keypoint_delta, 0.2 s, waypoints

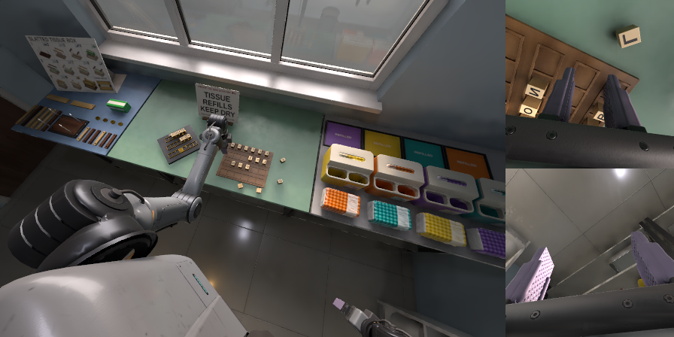R 346 765 -236, 0 100 0, -71 0 71, 94. L -149 787 470, 0 100 0, 0 0 100, 36. Base. Head 45 66. Camera 1652, 0 91 41, 100 0 0

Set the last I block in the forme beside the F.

R500500500 L558500483507500500493500500 B500500500 E500500
